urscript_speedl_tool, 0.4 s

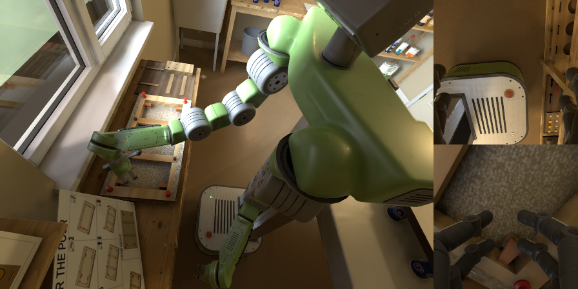R -265 810 366, 7 100 5, 59 0 -81, 26, tips 19 -21 147, 18 21 147, -18 21 146, -18 -21 147. L 132 1064 11, 0 100 0, -99 0 16, 126, tips 18 74 147, 18 -74 147, -18 -74 147, -18 74 147. Base. Camera 1636, 12 82 56, 99 -14 0

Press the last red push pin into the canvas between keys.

speedl(in_tool([0.130, -0.021, -0.129, 0.00, 0.00, 0.00]), a=5) # right
rq_move(118) # right
set_thumb([0.000, -0.050, 0.000]) # right
set_index([0.000, 0.050, 0.000]) # right
set_middle([0.000, 0.050, 0.000]) # right
set_ring([0.000, -0.050, 0.000]) # right
speedl(in_tool([0.000, 0.000, 0.000, 0.00, 0.00, 0.00]), a=5) # left
rq_move(0) # left
set_thumb([0.000, 0.000, 0.000]) # left
set_index([0.000, 0.000, 0.000]) # left
set_middle([0.000, 0.000, 0.000]) # left
set_ring([0.000, 0.000, 0.000]) # left
set_base([0.000, 0.000, 0.000])
